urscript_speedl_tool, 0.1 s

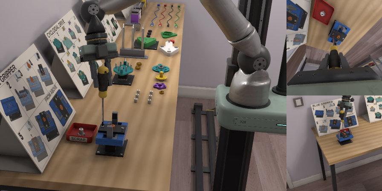R -104 537 1306, 18 91 -37, 91 0 42, 33. Camera 765, 2 40 92, 100 -4 0

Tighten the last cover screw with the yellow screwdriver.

speedl(in_tool([0.008, -0.001, 0.019, 0.02, 0.00, 0.04]), a=5)
rq_move(202)
